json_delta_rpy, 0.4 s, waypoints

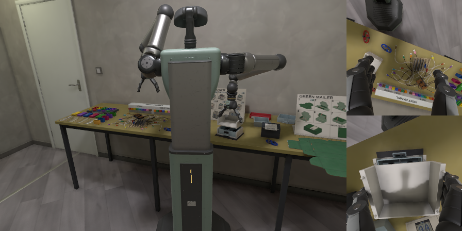R 359 -272 115, -3 4 -100, 52 86 2, 126, tips 0 -84 139, 23 83 141, 0 83 140, -23 83 141. L 402 328 337, 0 1 -100, 0 100 1, 126, tips 0 76 145, 23 -74 147, 0 -74 147, -23 -74 147. Base. Camera -1125 -35 659, 94 11 -32, 10 -99 -4

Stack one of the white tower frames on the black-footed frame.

{"right": {"position": {"x": -10.3, "y": -7.1, "z": 0.0}, "rotation": {"roll": -0.2, "pitch": 0.2, "yaw": 0.1}, "thumb": {"thumb_x": 0.0, "thumb_y": 30.2, "thumb_z": 10.3}, "index": {"index_x": 0.0, "index_y": -18.5, "index_z": 6.9}, "middle": {"middle_x": 0.0, "middle_y": -11.8, "middle_z": 5.8}, "ring": {"ring_x": 0.0, "ring_y": -19.7, "ring_z": 7.8}}, "left": {"position": {"x": 0.7, "y": 1.1, "z": -0.6}, "rotation": {"roll": -0.2, "pitch": -0.1, "yaw": -0.1}}, "base": {"forward": 0.2, "left": -0.6, "turn_left": 0.0}}
